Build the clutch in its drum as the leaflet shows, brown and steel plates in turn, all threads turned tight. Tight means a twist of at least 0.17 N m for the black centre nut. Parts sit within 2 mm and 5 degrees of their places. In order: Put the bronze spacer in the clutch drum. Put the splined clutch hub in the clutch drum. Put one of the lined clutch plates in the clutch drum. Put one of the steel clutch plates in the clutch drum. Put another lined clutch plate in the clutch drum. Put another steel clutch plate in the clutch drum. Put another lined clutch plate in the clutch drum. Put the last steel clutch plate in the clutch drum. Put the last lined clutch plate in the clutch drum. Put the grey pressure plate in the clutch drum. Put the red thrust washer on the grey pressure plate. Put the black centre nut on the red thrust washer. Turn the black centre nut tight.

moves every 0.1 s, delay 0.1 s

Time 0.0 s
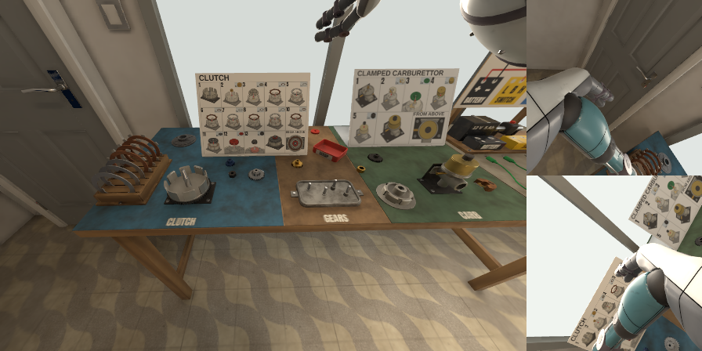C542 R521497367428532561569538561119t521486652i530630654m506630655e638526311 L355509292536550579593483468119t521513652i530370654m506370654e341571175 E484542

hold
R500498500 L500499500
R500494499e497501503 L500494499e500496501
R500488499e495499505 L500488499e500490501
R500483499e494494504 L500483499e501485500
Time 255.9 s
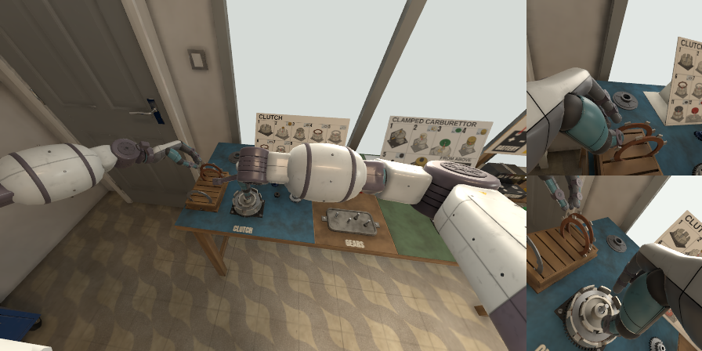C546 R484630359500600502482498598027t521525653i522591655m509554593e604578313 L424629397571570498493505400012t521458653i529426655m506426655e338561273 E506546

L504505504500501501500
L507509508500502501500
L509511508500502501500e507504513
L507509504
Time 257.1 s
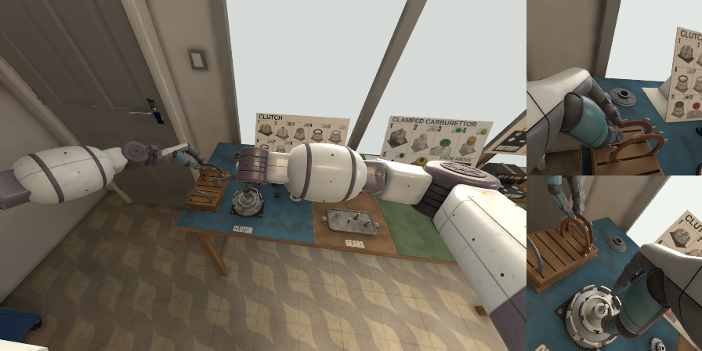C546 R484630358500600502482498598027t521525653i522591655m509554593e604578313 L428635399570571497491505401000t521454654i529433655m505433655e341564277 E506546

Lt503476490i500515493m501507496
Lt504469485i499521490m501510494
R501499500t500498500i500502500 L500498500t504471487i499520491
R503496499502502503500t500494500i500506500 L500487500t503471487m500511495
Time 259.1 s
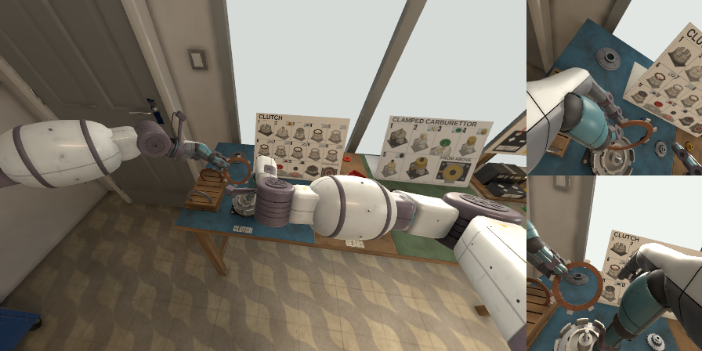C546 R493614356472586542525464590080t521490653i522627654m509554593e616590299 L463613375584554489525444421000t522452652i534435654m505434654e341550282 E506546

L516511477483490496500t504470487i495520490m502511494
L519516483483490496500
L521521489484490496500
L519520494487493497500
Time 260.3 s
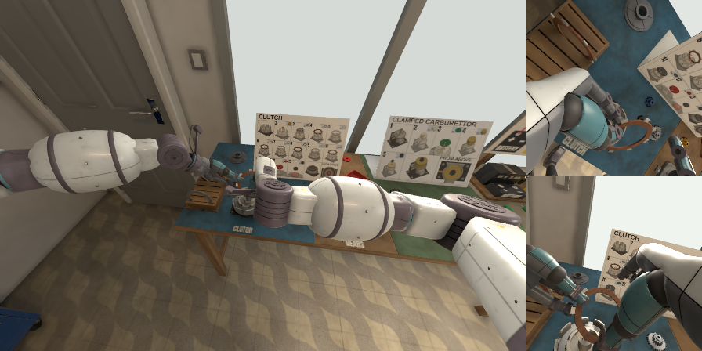C546 R492617357473586542526464590080t521490653i522627654m509554593e615591299 L475623366590542491532419451000t522452652i531435654m506434654e346553289 E506546

R494525511e494510498
R494521508e494509499
R496515506e495506500
R498508504e497503500
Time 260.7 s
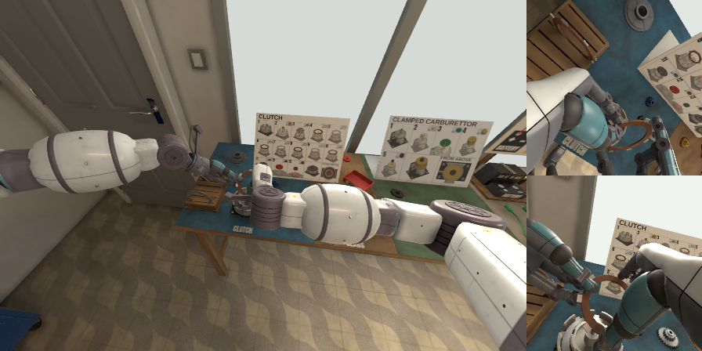C546 R490627361473586543526464590080t521490653i522627654m509554593e612596298 L475623365590542491532419451000t522452652i531435654m506434654e346553289 E506546

Re499501499
hold
hold
R499500499499501501500t500503500i500495501
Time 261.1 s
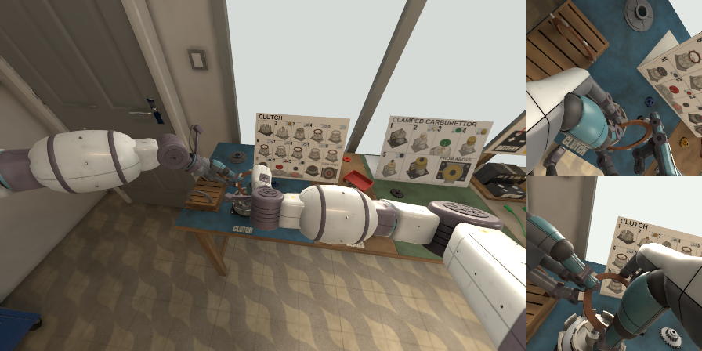C546 R489629362473586543526464589080t521490653i522627654m509554593e612597298 L475623365590542491532419451000t522452652i531435654m506434654e346553289 E506546

R498499500t500506500i500492501
R498499500499501500500t500506500i500496501
Rt500505500i500501500
Rt500503501i500496501
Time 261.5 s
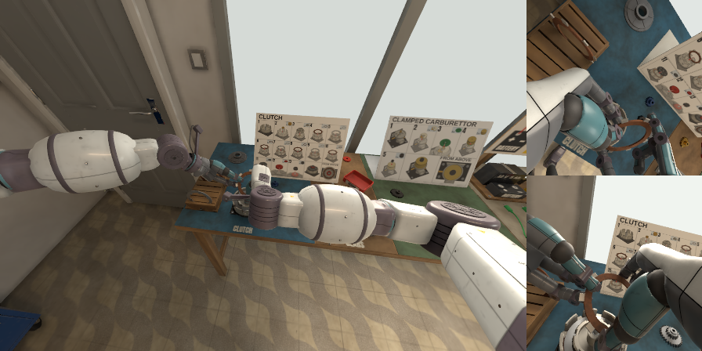C546 R489628362473587542527465590073t521495653i521622655m509554593e611597299 L475623365590542491532419451000t522452652i531435654m506434654e346553289 E506546

Rt500508502i500488502m500500497
Rt501513502i501482502m500499496
Rt501515502m500500496
Rm500500496
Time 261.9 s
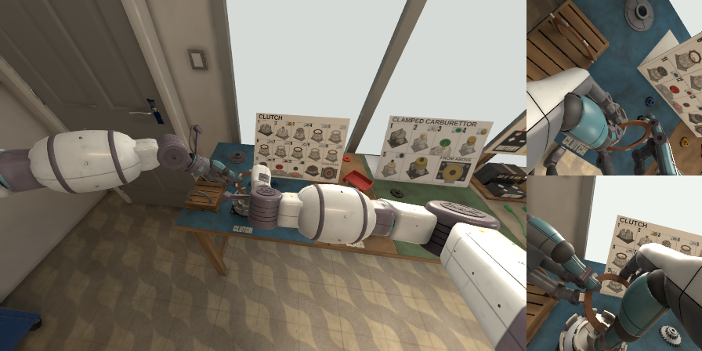C546 R489628362473587542527465590069t521496653i522618655m509554589e611597299 L475623365590542491532419451000t522452652i531435654m506434654e346553289 E506546

Rt501515502i500488502m500500496 L500500500500499500500
Rm500500496
Rm500500496
Lt504477491i498516493m500508496
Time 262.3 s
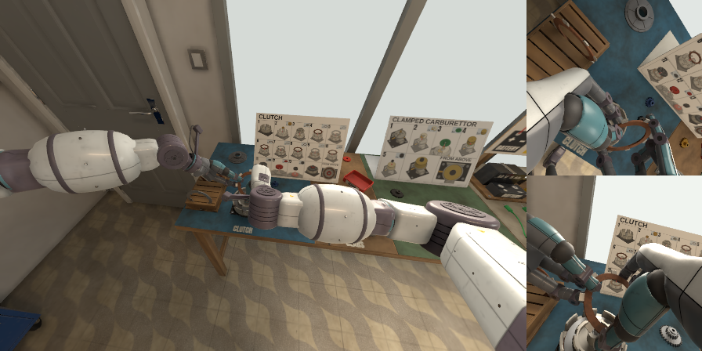C546 R489628362473587542527465590070t521496654i521618655m509554584e611597299 L475623365590542491533419451000t522452652i531435654m506434654e346553289 E506546

Rm500500496 Lt501492498i499505498m500503499
Lt500501500i500499500m500499500
hold
Rm500502498 Li500499500m500499500
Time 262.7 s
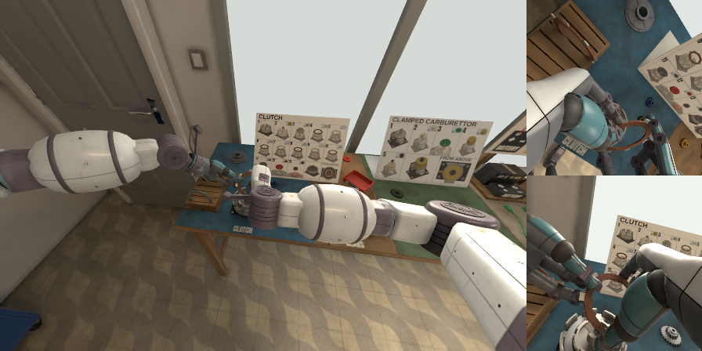C546 R489628362473587542527465590070t521496654i521618655m509554580e611597299 L475623365590542491533419451000t522454653i532433654m506433654e346553289 E506546

Lt500500499m500499500
Lt500502500i500497500m500497500
Lt500507500i500492500m500492500
Lt500507500i499491500
Lt500504500i499494500
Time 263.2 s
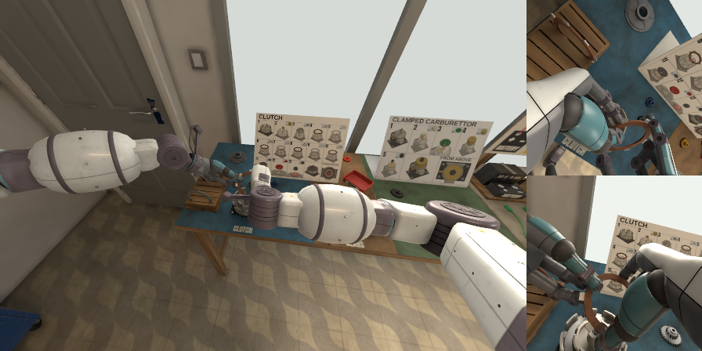C546 R489628362473587542527465590071t522496654i521618655m509556578e611597299 L475623365590542491533419451011t522458653i532428654m506427654e346553289 E506546

L498499501i499498500
L486493502i499500500
L472487503501501501500t499499500i499501500m500501500
L464487501505504503500t500499500
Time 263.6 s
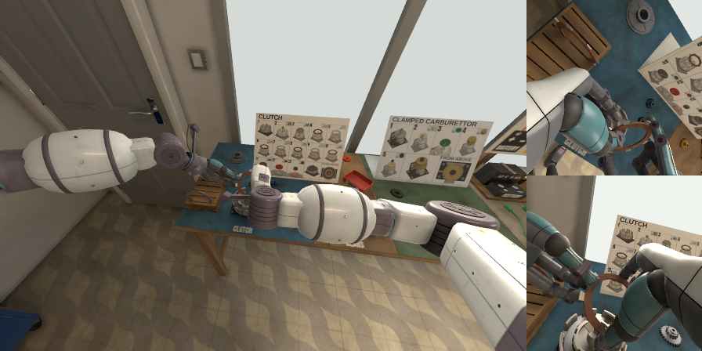C546 R489629362473587542527465590071t522496654i521618655m509556578e611597298 L471621366590542491533419451016t522461653i530424654m506424654e345553287 E506546

L465491499509508505500t500492498i500505498m500503499
R499500499497497497500 L471496498512510506500t500499500i500501500m500501500
R498501500494493495500 L476499498514511507500t500498500i500502500m500501500
R496501501492489492500 L478501497515512507500t501492498i500505499m500503499
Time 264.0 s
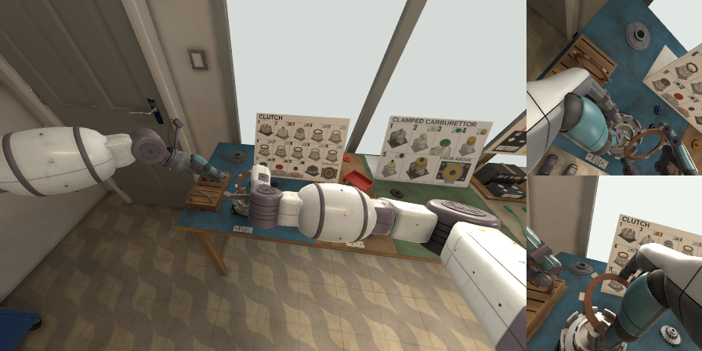C546 R489629362474588539524467591071t522496654i521618655m509556578e611596299 L458618366586550488532429437010t522457652i530426654m506426654e339550278 E506546

R496502500490487491500e502475512 L478501497515512508500t500501501i500499500m500500501
R495502499489486490500 L477501496515511508500t500499500i500501500m500501500
R495501500489487490500 L477501496515511507500t499505502i500496502m500498501
R494502499489487490500 L477501495514511507500i500498501
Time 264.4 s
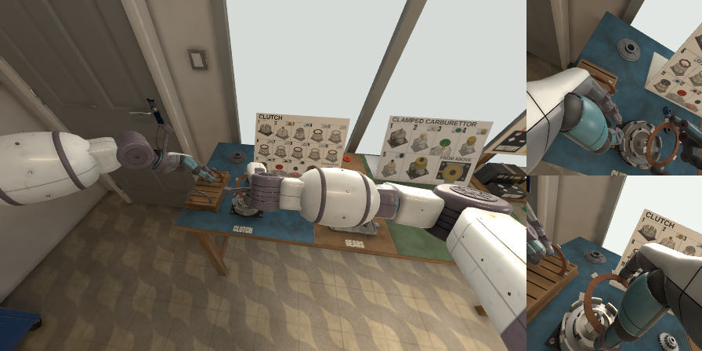C546 R487630361481596522503478597071t522496654i521618655m509556578e612588303 L448619364577562486527448419007t522455652i530428654m506427654e335549270 E506546

R494502500489486490500 L478501496515512507500
R494503499489486490500t499515502 L478501496515512508500t500501500
R495503500489487490500e490477515 L478501496515511508500
R495505499490488491500 L478500495515511507500
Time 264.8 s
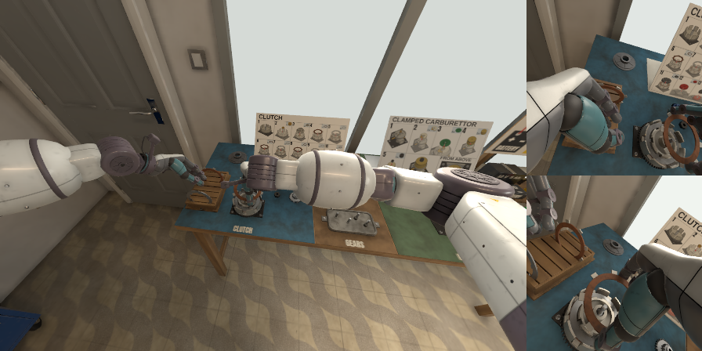C546 R485632360493600505482494598071t521496654i521618655m509556578e609579309 L438620362567573488517470406012t521458653i530426655m506426655e332547261 E506546

R495507500492490493500 L478501495514511507500
R497513500495494496500 L477502495514511507500
R499515500498498498500 L479502495515512507500
R501512499 L480506495514511507500
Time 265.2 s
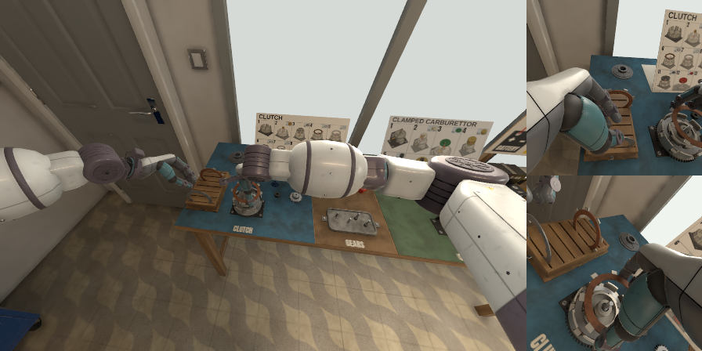C546 R484636359502600495470506595071t521496654i521618655m509556578e605574313 L429621361557582495503491400012t521458653i530426655m506426655e329546252 E506546

L483509495513510507500
L492514496508506504500
L501518498
L504513500
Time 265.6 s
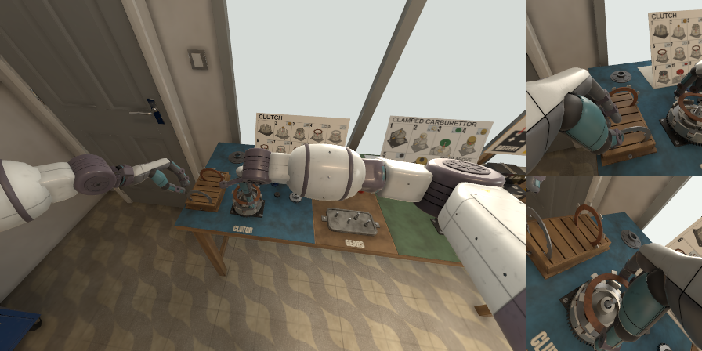C546 R484638359502600495470506595071t521496654i521618655m509556578e605576313 L423626359550587501492506401012t521458653i530426655m506426655e328545246 E506546

R500501501 L502505501500500500500
L501500500
hold
hold
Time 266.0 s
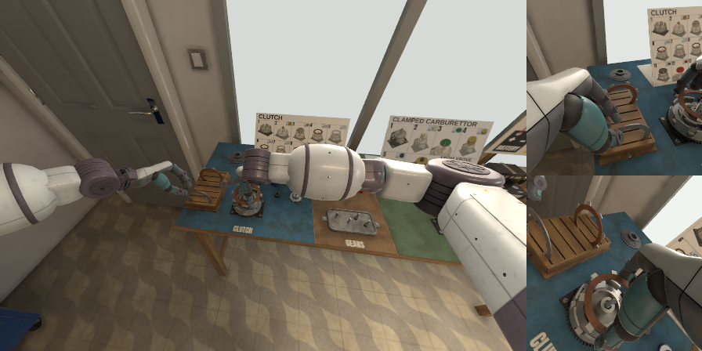C546 R484638359502600495471506595071t521496654i521618655m509556578e605576313 L424628359550587501492506401012t521458653i530426655m506426655e328545247 E506546

hold
R499503500499501500500 L500506504500501500500
R498505500498501499500 L500511507500502500500
R498506500 L502513506
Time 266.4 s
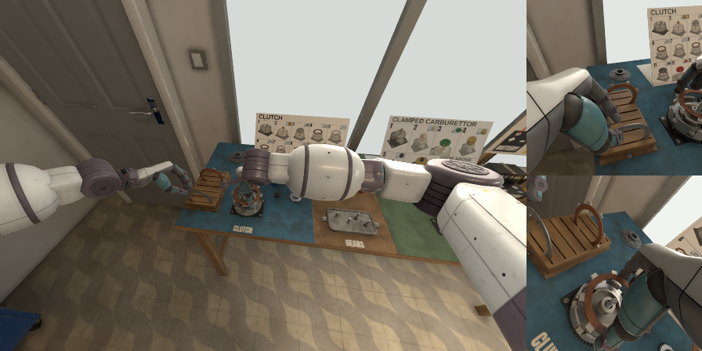C546 R484639359502600494471506596071t521496654i521618655m509556578e604576313 L424629360550587501491506401012t521458653i530426655m506426655e328546248 E506546

R500505501t501513502i501488502 L503511503
R501504500t501510501i501490501 L504508500
Rt501509501i501492501 L504506499
R500501499t500508501i500493501 L503504500
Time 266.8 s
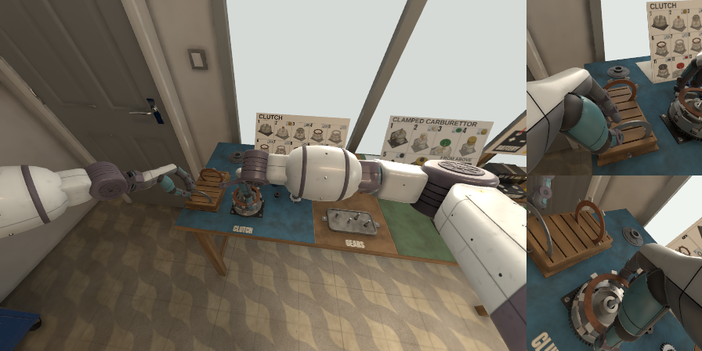C546 R483640359503600493471507596071t521496654i522618655m509556578e603577313 L425633361550587500490506401012t521458653i530426655m506426655e329547251 E506546

Rt500505501i500495501
Rt500504501i500497501m500499501
Rt500502501i500498501m500499502 Lt500499500i500502500m500502500
Rt500501500i500499500m500500501 L500500499t500495500i500505500m500505500
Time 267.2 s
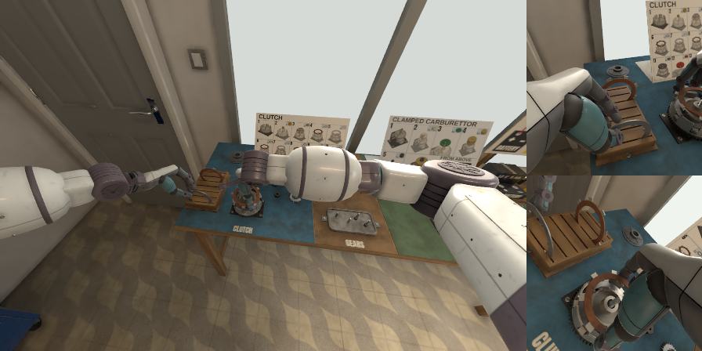C546 R483640359503600493471507596072t521495653i521620655m509556579e603577313 L426634361550587500490506401012t521458653i530426655m506426655e330548252 E506546

Rt500501500i500499500m500501499 Li500505500m500505500
Rt500501500i500501500 Lt500496500i500506500m500506500
Rt500500501 Lt500496500i500506500m500506500
Rt500499500i500501500 Lt500496500
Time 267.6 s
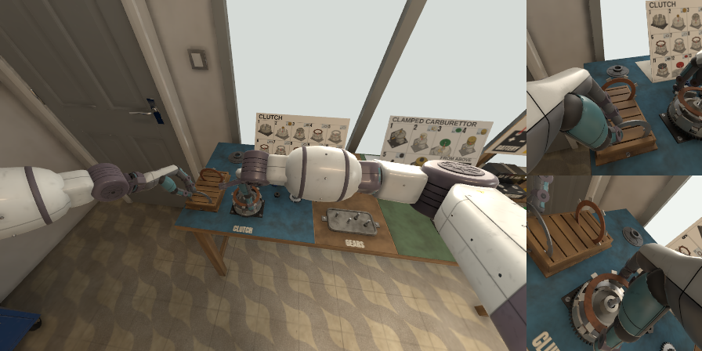C546 R483640359503600493471507596074t521494653i521621654m509556579e603577313 L426634361550587500490506401001t521453653i530432655m506432655e329548252 E506546

Rt500497500i500502500 Lt500495498i500504498m500502498
Rt500494499i500507499m500499504 Lt502483493i499511495m500505496
Ri501507498m500498509 Lt504472488i499517492m501509495
Ri501503499m500498509 Lt504470487i499520491m501510495
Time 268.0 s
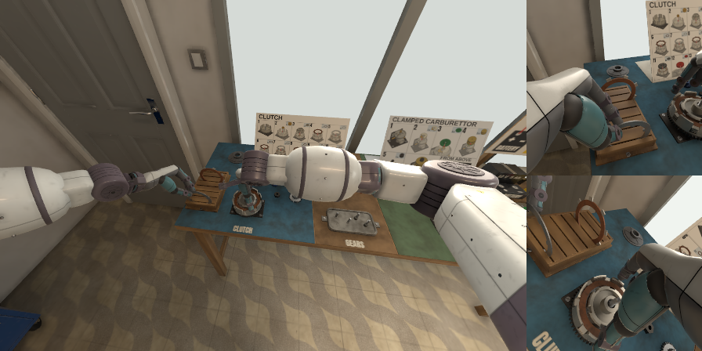C546 R483640359503600493471507596081t521489653i521627654m509555581e603577313 L426634361550587500490506401000t521451652i530434654m506434654e329548252 E506546

Ri500501500m500499508
Rm500500505 Lm500510495
Rm500501504
hold
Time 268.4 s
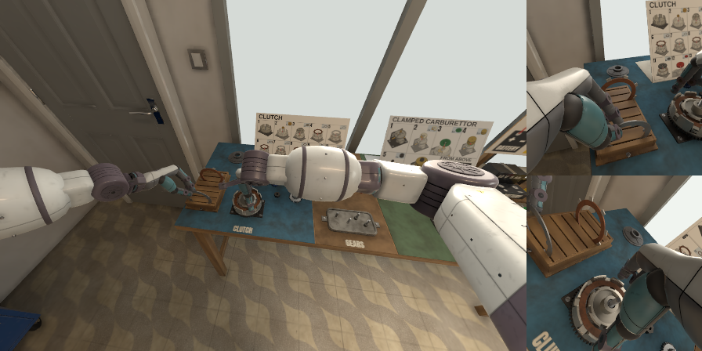C546 R483640359503600493471508596081t521489652i522627653m509554591e603577313 L426634361550587500490506401000t522451652i531435654m505434654e329548252 E506546

hold
Rm500500501
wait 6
R501485500501501501500t501501501i500498501e503490502 L500487500
R502470499503502502500e506485502 L501473500
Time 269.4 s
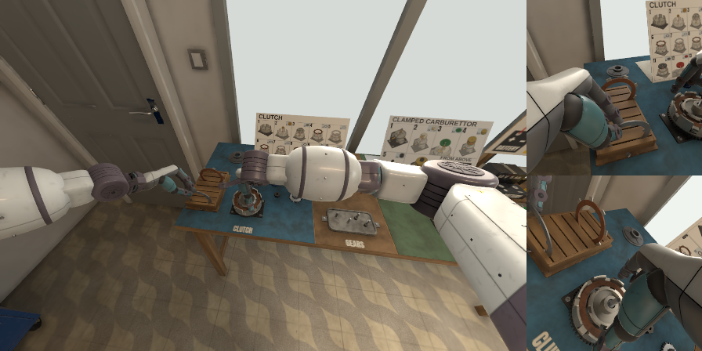C546 R483640359503600493472508596082t521488652i522628653m509555593e603577313 L426634361550587500490506401000t522451652i531435654m505434654e329548252 E506546

R506466498507504505500i500499500e514490495 L509464499500500500500
R510475494511507508500t500501500e521503487 L518465497498499499500
R512480494514508511500e524510483 L530467497495497498500
R512481495515508511500e523512482 L537471499492494496500e505499519
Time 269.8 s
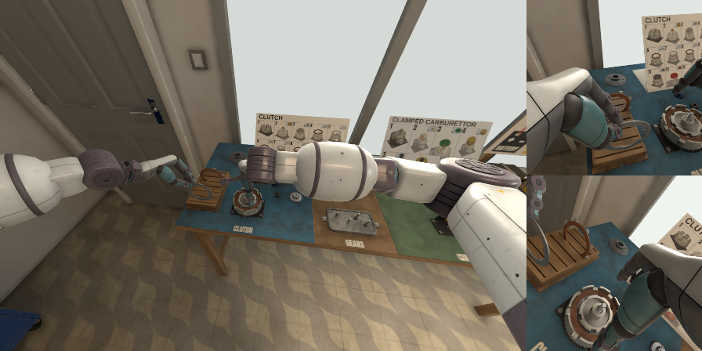C546 R486628358494600505479494598078t522490653i522622655m509555593e609574311 L431620361551586499491505400000t521451652i531435654m505434654e329546250 E506546

R512482496515508511500e520514482 L534483502488491494500
R511481496515508511500e518515482 L526494505486490493500
R510483495514508511500e515517482 L520504505485489493500
R509483495514508510500e512516483 L518504506486489493500
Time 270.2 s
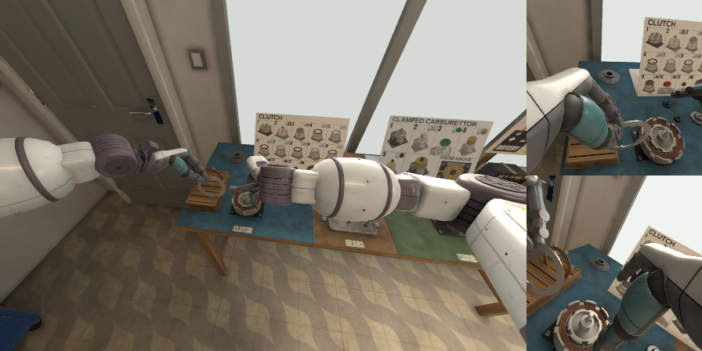C546 R490619357480594527493471595078t522489653i522622655m509555593e617579303 L444614360559581492504488401000t522451652i531435654m505434654e331546258 E506546

R507487496511506508500 L518504505486489493500
R505492497507504505500 L518506504486489493500
R502497499504502502500 L518506505486488493500
L518505506486488493500
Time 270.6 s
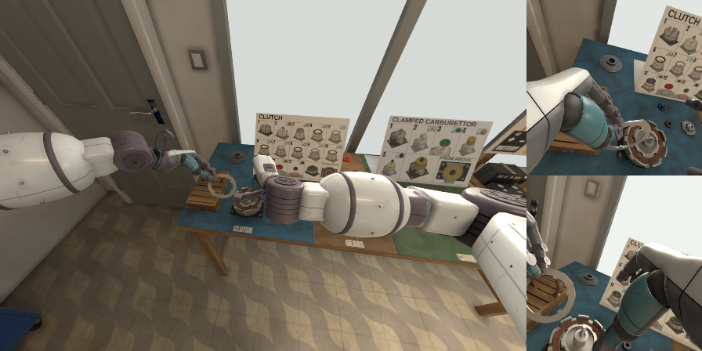C546 R492614356474587541503458591078t522489653i522622655m509555593e621585298 L452616363569572487517467407000t522451652i531435654m505434654e334548268 E506546

L518505505486489493500
R500500500 L519505504486489493500
L519506504486489494500
L519505504486489494500e509501519
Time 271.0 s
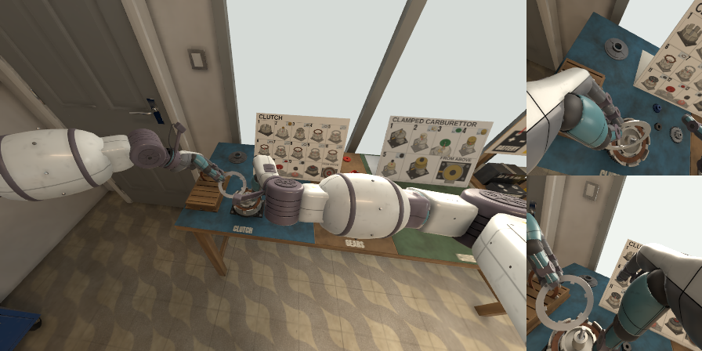C546 R492614356474587542503457590078t522489653i522622655m509555593e621585298 L460618365578561486527446420000t522451652i531435654m505434654e338550276 E506546

L519506503486489493500
L519507503486488493500
L520509501486489493500
L522510499487490493500
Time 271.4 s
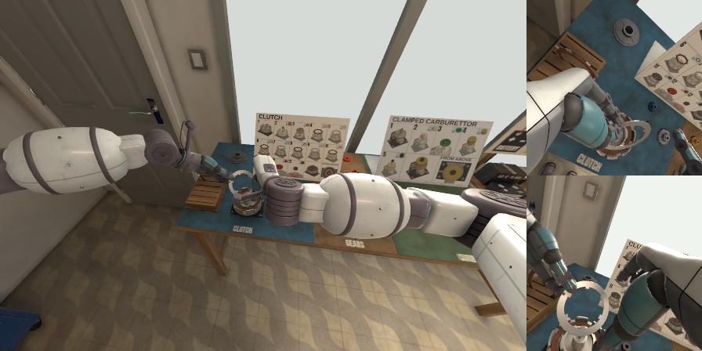C546 R492614356474587542503457590078t522489653i522622655m509555593e621585298 L469620366586550488532429438000t522451652i531435654m505434654e343551283 E506546

L518510498490492495500
L512507498493494497500
L505503499
hold
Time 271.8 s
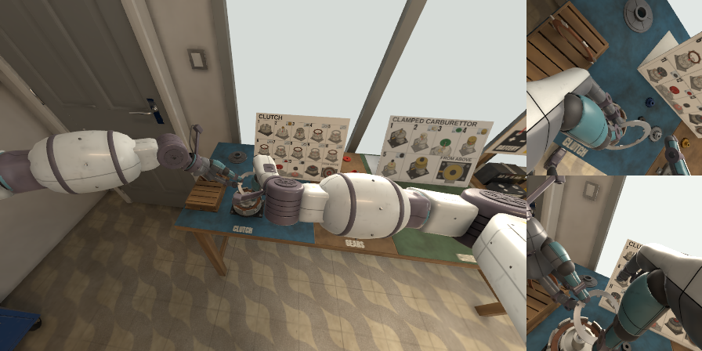C546 R492614356474587542503457590078t522489653i522622655m509555593e621585298 L475623365590542491533419451000t522451652i531435654m505434654e346554288 E506546

hold
hold
R498514505500501502500
R497527509500501503500e497514495
R496533511e496515495
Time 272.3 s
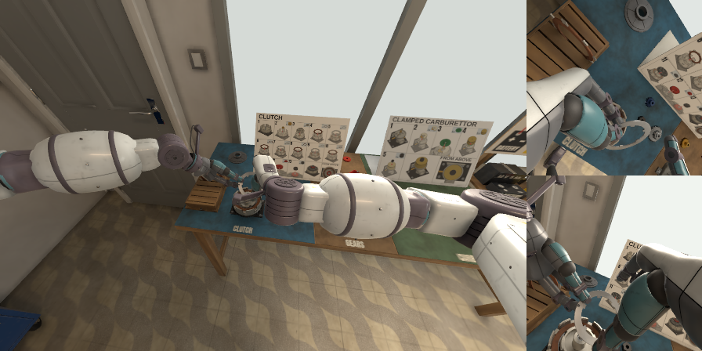C546 R492615357474587542504457590078t522489653i522622655m509555593e621586297 L475623366590542491533419451000t522451652i531435654m505434654e346555289 E506546

R495527511500500502500e495512496
R494523508e494511497
R496517506
R498508504 L500500500500500499500t503470486i498520490m502510495
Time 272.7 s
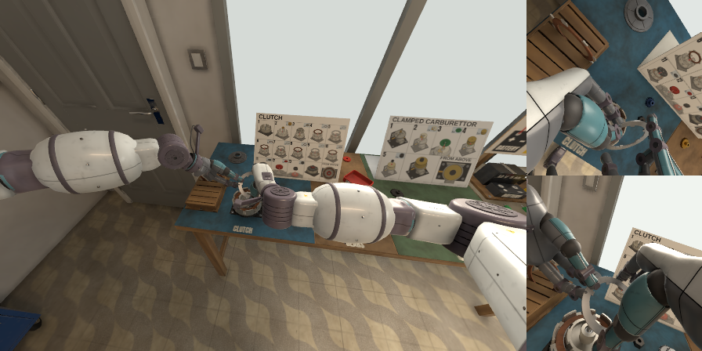C546 R490627361471586542506458591078t522489653i522622655m509555593e619592296 L475624366590543491533419451000t522451652i531435654m505434654e346555289 E506546

Ri500505498
Ri500506498
Ri500507498
Rt500504501i500503499
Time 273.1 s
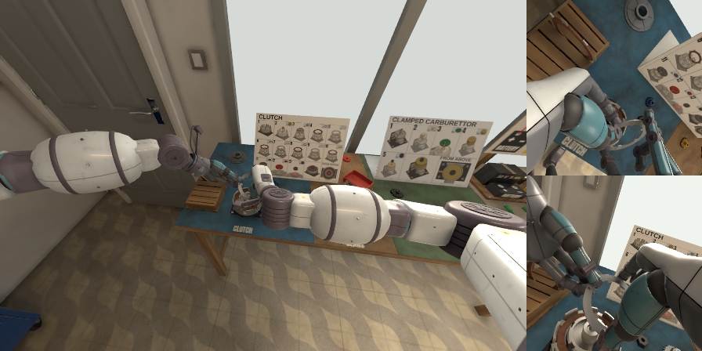C546 R489630362471586542506458591078t522490653i522623655m509555593e618593296 L475624366590542491533419451000t520450652i527434654m506434654e346555289 E506546

R499501500499500502500t500507501i499500500
R498502500498500504500i500501500
R498503500498500504500t500502500i500501500
R499502500499500503500t500502501i500493502m500500499
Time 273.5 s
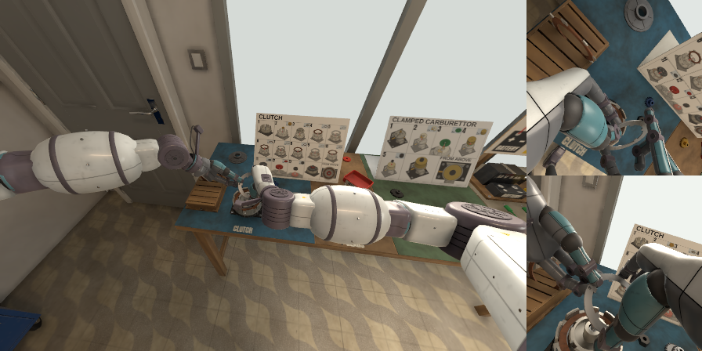C546 R489630362469586541507459591075t521495653i521626654m509555593e619594295 L475624366590542491533419451000t520450652i527434654m506434654e346555289 E506546

Rt500507502i500488503m500500496
Rt500514502i500483503
Rt500515502m500500496
Rt501514502i501490502m500500496 Lt505471487m500509496
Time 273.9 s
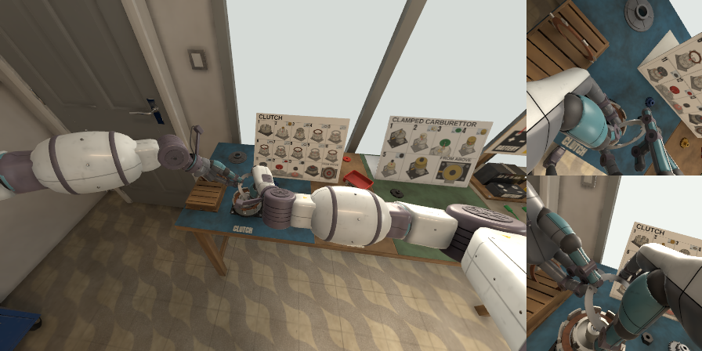C546 R489630362467585540508460591070t521496654i521620656m509555590e619595294 L475624366590542491533419451000t520450652i527434654m506435654e346555289 E506546

Rm500500496
Ri501490502m500500496
Rm500500496
hold
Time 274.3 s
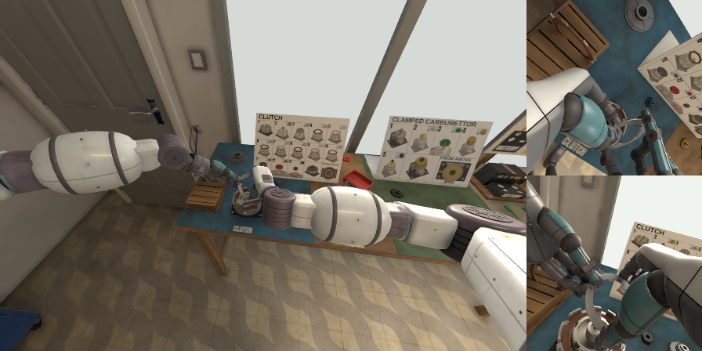C546 R489630362467585540508460591069t521498654i521620655m509555585e619595294 L475624366590542491533419451000t520450652i527434654m506435654e346555289 E506546

Rm500500496
hold
Lt504473489i502519492m501508497
Rm500501498 Lt503480492i502515494m501505497
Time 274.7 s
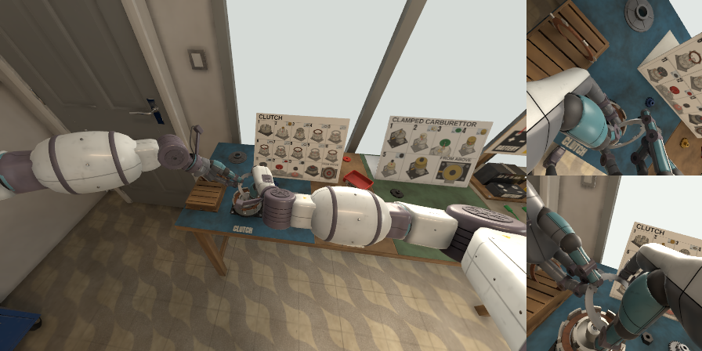C546 R489630362467585540508460591069t521497654i521620655m509555580e619595294 L475624366590542491533419451000t520450652i527434654m506435654e346555289 E506546

Lt502485495i502511496m500504499
Lt502488496i501510497m500503499
Lt501490497i501508497m500502499
Lt501491497i500507497
Lt500492497m500501499
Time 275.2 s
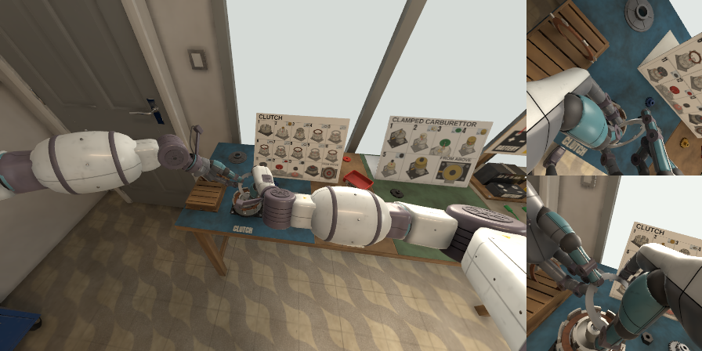C546 R489631362467585540508460591070t521498654i521620655m509556578e619595294 L475624366590542491533419451000t521452653i530434655m506434654e346555289 E506546

R499500499500500500500 Lt500494498i500505498m500501500
Lt500498500i500502500
Lt500500501i500500501m501500500
Lt500501500i500499500m500499500
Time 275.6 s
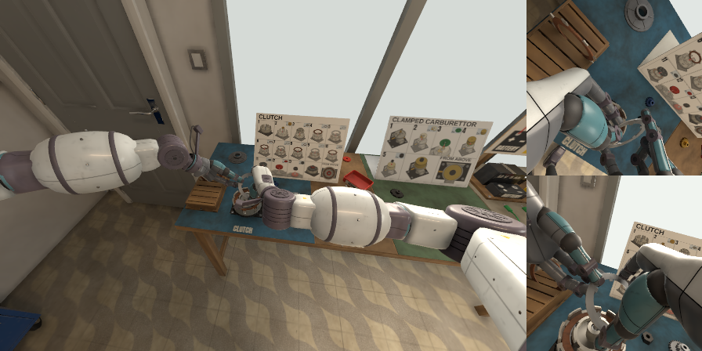C546 R489631362467585540508460591070t521498654i521620655m509556578e619595294 L475624366590542491533419451000t521453653i530433655m506434655e346555289 E506546

hold
Lt500500499i500499499m500498500
Lt500502500i500497500m500497500
Ri500491501 Lt500506499i500493499m500492500
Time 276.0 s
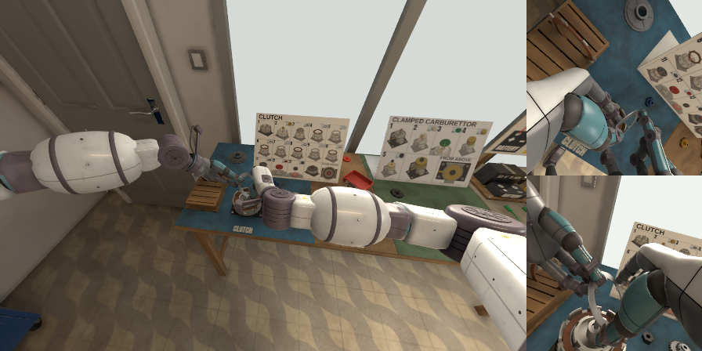C546 R488631362467585540508460591058t522506656i522612657m509556578e619595294 L475624366590542491533419451003t521455653i530430655m506432654e346555289 E506546

Lt500508499i500492499m500492500
Ri500497500 Lt501506500i500493499
Rt499487497i500512497m500499515 Lt500501500i500498500
Rt499489497i500510497 Lt500498501i500501501
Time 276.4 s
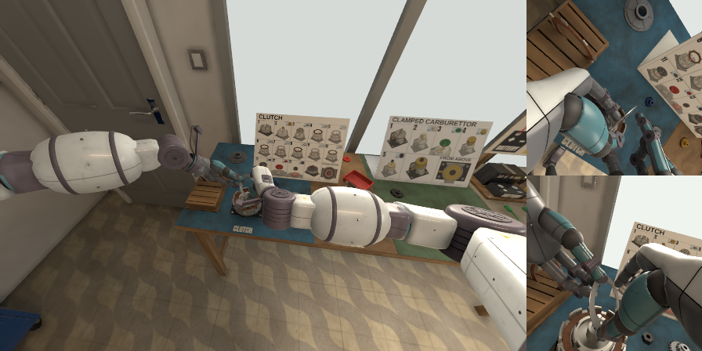C546 R488631362467585540508460591051t522509656i522607657m509556579e619595294 L475624366590542491532419451019t521462653i530422654m506424654e346555289 E506546

Rt499492498i500506498
Ri500501500 Li500502500
Rt500506501i500493501m500500498
R502495498t500508501 Lt500502500i500499500m500498500
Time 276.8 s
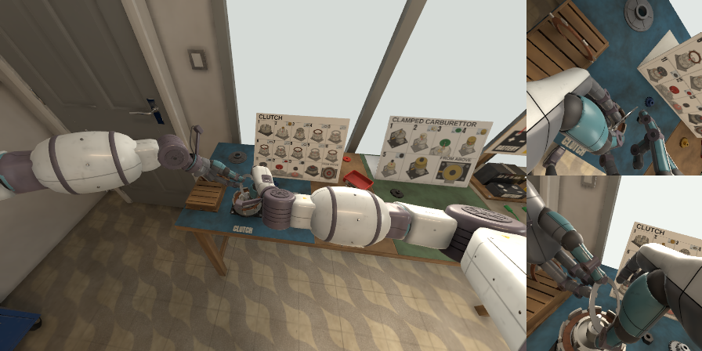C546 R488631362467585540508460591065t521499654i521616655m509555593e619595294 L475624366590542491532419451016t521460654i530423655m506424655e346555289 E506546

R506484492t500503500i500497500
R514475488499501498500t500497499i500503499m500500502e511485500
R525474488498505493500t500499499i500501499e511479503
R533478491497508489500t500504499i500496499e508478505
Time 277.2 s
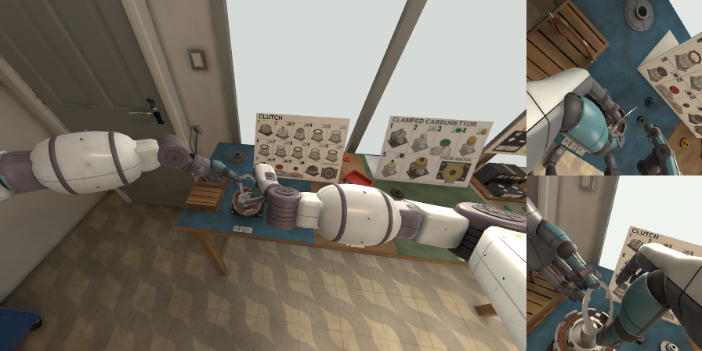C546 R493624359469586540508461592060t521503654i521612655m509555592e621592294 L475623366590542491532419451019t521462654i530422655m506422655e346555289 E506546

R535486495495510486500t500509500i500491500e504481507
R535492498494511485500t500510500i500490500e500483509 L500501500500499502500t500496500i500504500m500503500
R534494499495511485500t500511500i500489500e498484510 L501500501499497506500t501496499i500502499m500501499
R530495498496510486500t500510500i500489500e498486509 L503499501498496509500t501493498i500505498m500502499
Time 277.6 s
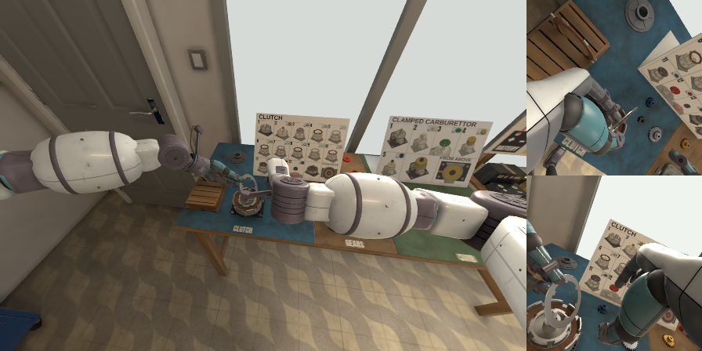C546 R508619357491592537515464592045t521512653i522602655m509555593e624584296 L475624366590543492534420452016t521460654i530424655m506423655e346555289 E506546

R523496499496508489500t500510500i500489500 L504499501497495512500t501493499i500504499m500502500
R514497500497505493500t500509500i500495500 L503498501497494514500t500495499m500502500
R506499500t500509500i501495500 L503499500497493514500
Rt500499500 L504499501497493514500t499505501i500498501m500501500
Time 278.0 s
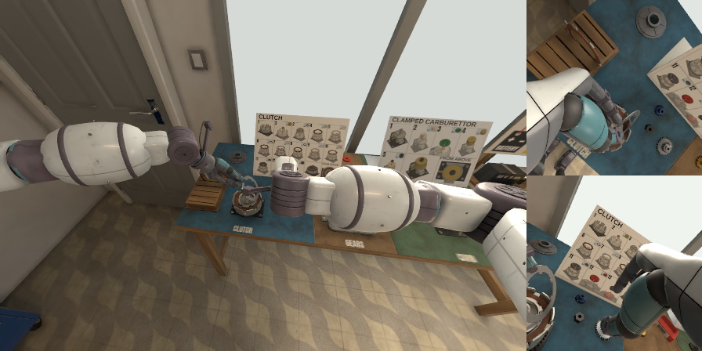C546 R517617356506594533519466592028t521524653i522591655m509555593e624580298 L476624366582558497551425458006t522453652i530428654m506425654e350553295 E506546

R500500500t501502499i501492499m500500498 L504498501497493514500
Rt500501500i500499500m499500500 L504498501497494515500
Ri500499500 L504499500497494515500
Rt500507499i500495499m500500498 L504499501498494513500
